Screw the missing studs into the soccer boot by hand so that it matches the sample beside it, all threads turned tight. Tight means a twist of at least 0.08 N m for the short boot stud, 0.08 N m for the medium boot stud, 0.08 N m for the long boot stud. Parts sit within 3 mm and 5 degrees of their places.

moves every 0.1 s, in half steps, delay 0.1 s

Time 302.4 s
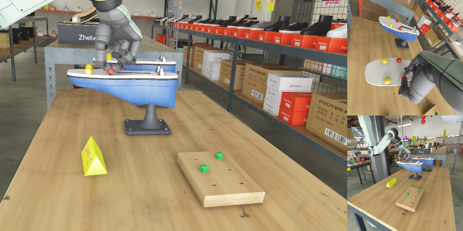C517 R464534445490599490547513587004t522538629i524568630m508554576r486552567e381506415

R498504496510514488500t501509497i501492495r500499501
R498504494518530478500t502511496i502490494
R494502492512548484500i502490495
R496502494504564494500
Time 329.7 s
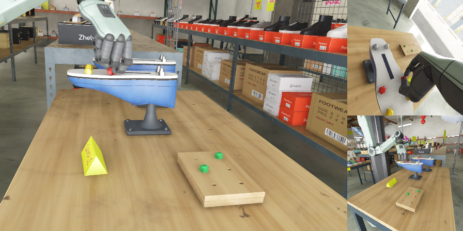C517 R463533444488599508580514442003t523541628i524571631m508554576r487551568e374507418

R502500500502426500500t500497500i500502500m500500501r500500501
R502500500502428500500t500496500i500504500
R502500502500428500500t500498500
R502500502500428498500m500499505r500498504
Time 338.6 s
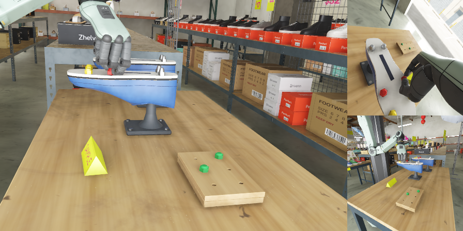C517 R463534444489599509573514433002t522542628i524571631m508554576r487552568e375507419

R500496500502422498500t501497500i500502500
R502496502502426498500t500494501i499504500
R502494502502428498500t500493501
R500494502502428500500t500493501
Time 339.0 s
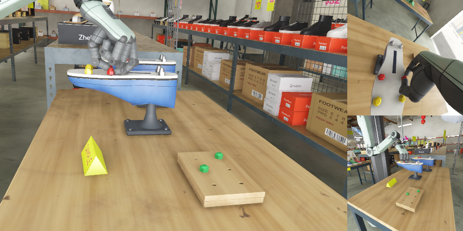C517 R464534444486599501597514483003t522541628i524574631m508554576r487552568e368507415

R498494500504430500500t501493500
R498494500504430500500t501493501
R496494500502428500500t501492501
R496494500502426500500
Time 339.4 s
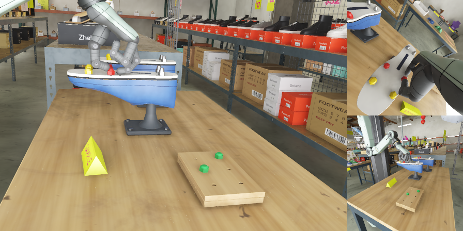C517 R465534444487599494592515536007t522539628i523576631m508554576r487552568e369507415

R496492500504424502500t501492501
R496492500504418502500t501492500
R496492500502414502500
R496492498502436502500
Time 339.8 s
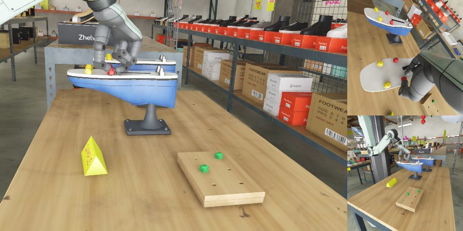C517 R465534445493599488557514581008t522538627i523576631m508554576r487552568e377506415

Rt501493500
R496492492502494504500t501493499
hold
R498490494
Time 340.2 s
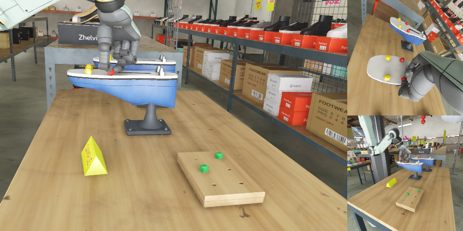C517 R465534445497599486531514594008t522538627i523576631m508554576r487552568e383506416

Rt502493499
hold
Rt502492500
Rt502491500
hold
Rt502490500
Rt502490501
hold
Rt503489501
Rt503491500
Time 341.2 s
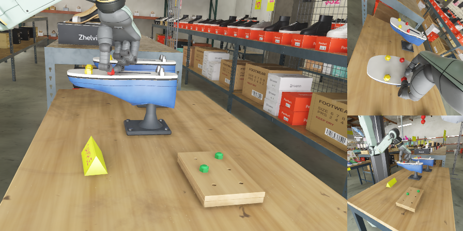C517 R465534446497599486531514594010t522536627i523576631m508554576r487552568e383506416

Rt503489501
Rt503491500
Rt503489501
Rt503491500
Rt503489501
R496490490t501487502i500496499m500499514r500496512
R494490488500502504500t500490502i501494499
R494490486500504504500
Ri501495500
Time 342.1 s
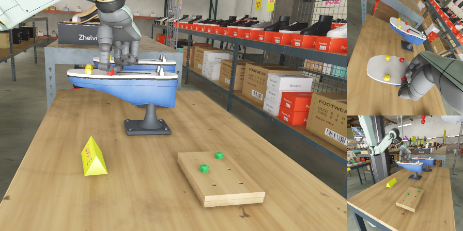C517 R465534446496599486532514594006t522537627i524571631m508552589r487548578e383506416

R496490488502516504500i501495500
R496492488500550504500i500495500
R496492486500574502500t501492501i500499499
R494492486500580502500t501496500i501496497m500500497r500500498
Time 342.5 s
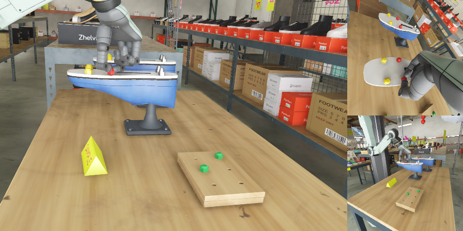C517 R465534445493599488554514583004t522537628i524568631m508553590r487548579e379506415

R492492486500580502500t501500499i502492495m500499496r500500496
R494492488502576502500t501500498i502489494
R492492490502574502500t501501498i502486494m500500496r500500496
R492492492500572502500t501502498m500500496r500500497
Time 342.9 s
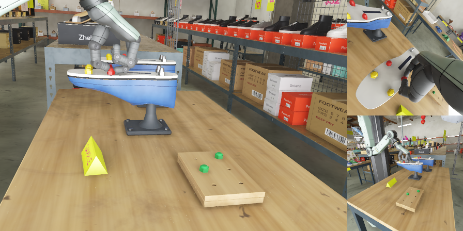C517 R465534444487599494591514539002t522539627i525569631m508552586r487548576e370507415

R490492492502570502500m500500496r500500497
R490494492502570500500m500500496r500501497
R488494494502572500500
R488494494502574502500m500500496r500501497
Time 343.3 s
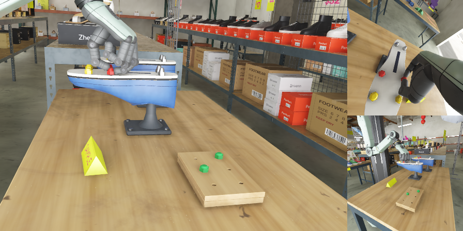C517 R465534444487599501598513486002t523539628i524568632m508552580r487549572e367507415

R488494496502576502500
R488494498502578502500m500501497r500501498
R490494498502568500500
R492494500502538500500m500502499r500502498
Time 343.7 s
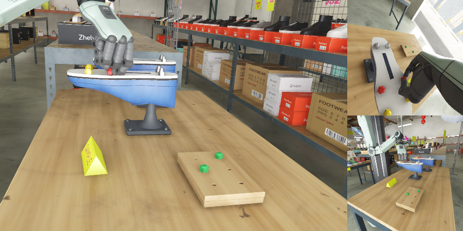C517 R464534443489599508575514435002t523539628i524568632m508553577r487550569e373507418

hold
hold
R494492500t500503498i502490494
R494488500502492500500t500501500i501496498
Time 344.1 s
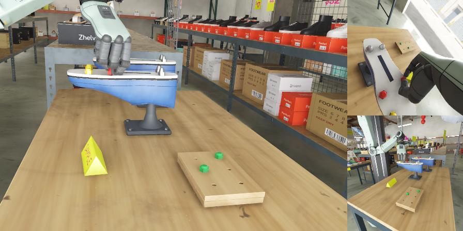C517 R464534443489599509568514428003t523539628i524567632m508554576r487552567e376506420

R494488500504464498500t500499500i500501500
R496490500504434498500
R496490500504424498500
R498490500504426498500t500496500i500501500
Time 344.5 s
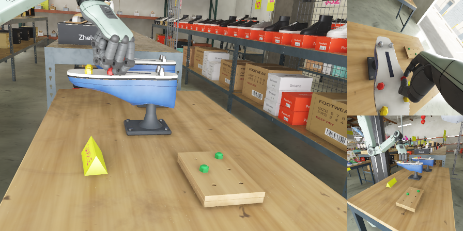C517 R464534443486599505588515455002t523540628i524569633m508554576r487552567e372507417

R498490500504428498500t499494500i499502500
R496490500504428498500t499490501i499506499m500499503r500499503
R496490500506430500500t499488501i499508498m500498507r500497507
R496490500506430500500t499487500i500505498m500498509r500497508
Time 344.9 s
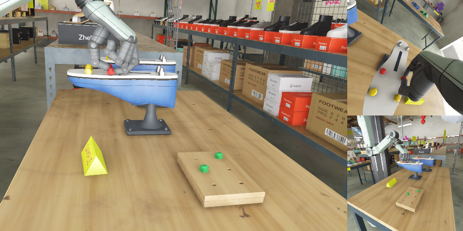C517 R464534444485599497599515508004t523540628i524573632m508554578r487551569e368507415

R494488498504430500500t499487500i500501499m500499508r500498508
R492488498504428500500t499487500m499500506
R492488496506426500500t499486499r500500503
R492486496506424502500r500500502
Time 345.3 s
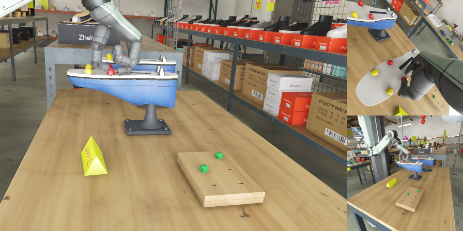C517 R465534445488599490580515558007t522538628i524576630m508552588r487548578e371507415

R492486494504420502500t500485499m500500501
R492484494504422502500t500485499
R494484492502450502500t500483500
R496484486
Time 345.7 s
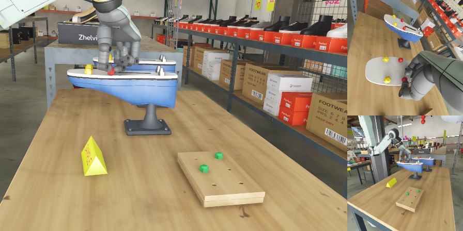C517 R465535446496599486537514592009t520536627i524576630m508552589r487548580e380506415

Rt502485500
Rt503487499
Rt504485501
R498484486502500506500t505486501
Rt505485501
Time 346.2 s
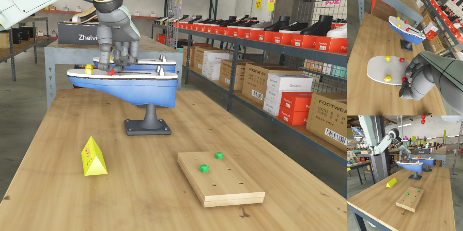C517 R465535446497599486534514593008t520537627i524576630m508552589r487548580e381506415

Rt506486501
Rt506485501
Rt506486500
Rt506485501
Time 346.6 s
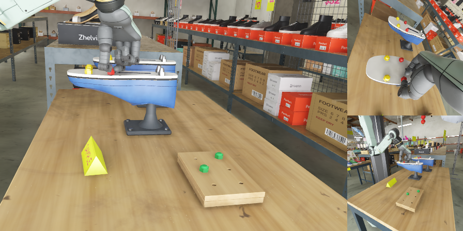C517 R465534445496599486534514593009t523536627i524576630m508552589r487548580e382506415

Rt505486500
Rt505485500
Rt505486500
hold
Rt506485501
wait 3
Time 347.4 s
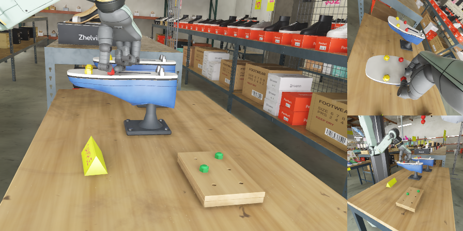C517 R466534445496599486534514593009t524536628i524576630m508552589r487548580e382506415

hold
R490486486502502506500t501484501i500497500
R490486484t499487501i501495500
R490486484502502506500t499488501
R492486484502510506500i500495500
R494486484500538504500t500486501i500495500
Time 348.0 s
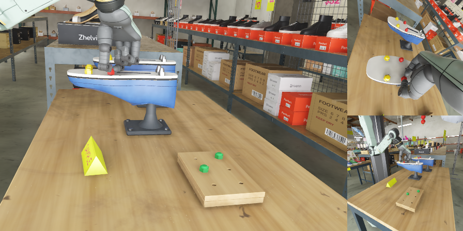C517 R465534445495599487535514593005t522538627i524572630m508552589r487548580e382506415

R494486484500568504500i500495500
R494486484500578504500t500489501i500498499
R492486484500578502500t501494500i501495497m500500498r500501498
R490488484500576502500t501497499i502492495m500500496r500500496
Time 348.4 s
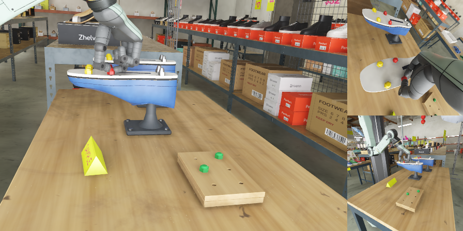C517 R465534444489599490570515570003t522539628i524570631m508552589r487548580e375507415

R492488486500572502500t500498498i502490494
R492488488500570502500t500497498m500500496r500500496
R490488490502570502500t500502498i502485494m500500496r500500497
R490488490504570502500m500500496r500500497
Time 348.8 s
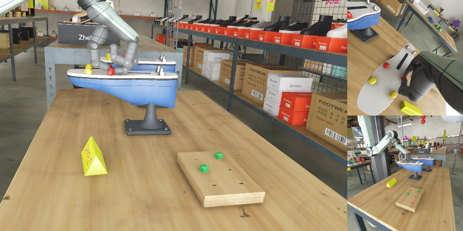C517 R464534444485599496596515522002t524540627i524570631m508552585r487548575e368507415

R490488490502570502500m500500496r500501497
R488490492502572502500
R488490492502574500500m500500496r500501497
R488490494502578500500
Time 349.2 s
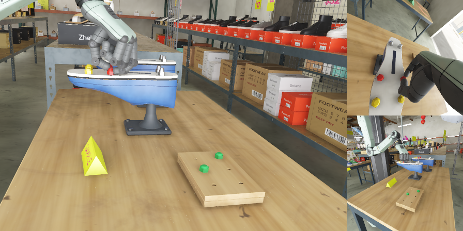C517 R464534443485599503594515469002t524539629i524568632m508552580r487549571e370507416

R488490496502574500500m500501498r500501497
R490490496502546500500
R492490498504516500500t499504496m500502499r500502498
R492490498504504500500
